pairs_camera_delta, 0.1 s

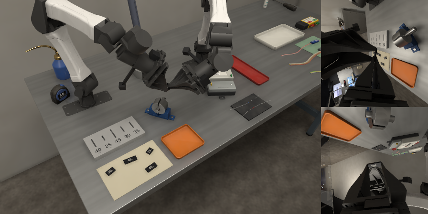R 11 -72 868, 80 36 48, -11 -69 71, 34. L 36 -75 867, -80 58 15, 53 56 64, 3. Camera 731, 1 -71 -70

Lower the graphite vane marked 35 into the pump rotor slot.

R: position x=+0 y=+0 z=+0 rotation rx=+0.0 ry=+0.1 rz=+0.0 grip=+22 | L: position x=+0 y=+0 z=+0 grip=-3
